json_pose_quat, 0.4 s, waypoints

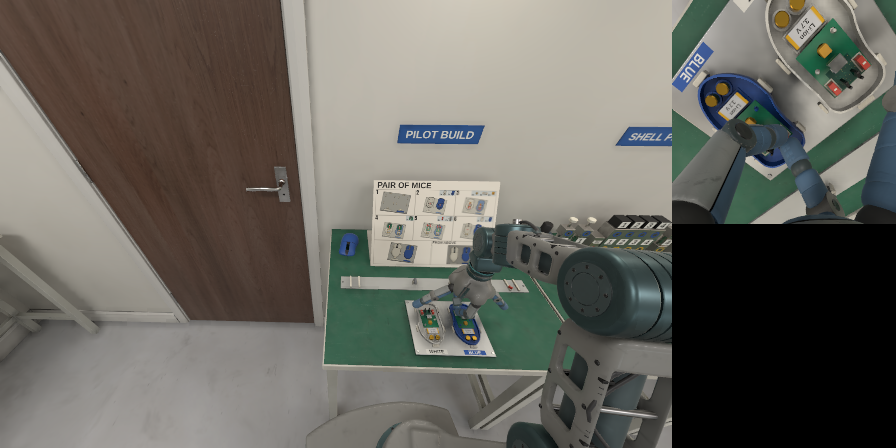R 374 -258 46, 0 0 -100, 99 -17 0, 0, tips 0 -8 158, 123 0 139, 0 8 158, -123 0 139. Base. Camera 24 150 704, 76 -11 -64, -15 -99 0
{"arm": {"position": [0.374, -0.258, 0.046], "rotation": [0.002, 0.765, 0.644, 0.001], "gripper": 0.000, "thumb": [0.000, -0.008, 0.158], "index": [0.123, 0.000, 0.139], "middle": [0.000, 0.008, 0.158], "ring": [-0.123, 0.000, 0.139]}, "base": [0.000, 0.000, 0.000]}

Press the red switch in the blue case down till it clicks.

{"arm": {"position": [0.374, -0.258, 0.038], "thumb": [0.000, -0.006, 0.157], "index": [0.121, 0.000, 0.141], "middle": [0.000, 0.005, 0.156], "ring": [-0.121, 0.000, 0.141]}}
